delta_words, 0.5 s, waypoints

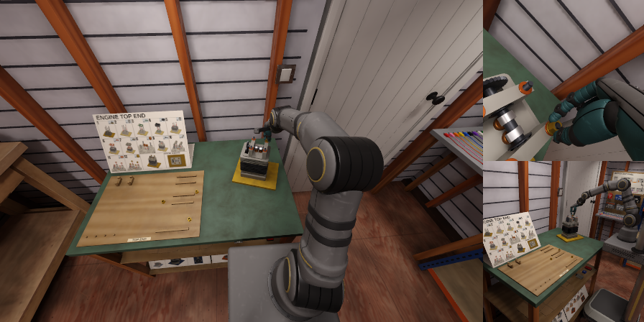R 114 518 572, 0 100 -1, -3 1 100, 0, tips 4 33 104, 21 46 105, 6 38 59. Base. Camera 746, 0 76 65, 100 0 0

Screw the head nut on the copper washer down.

R right 0t510507498i495494498m500500499 B500500500
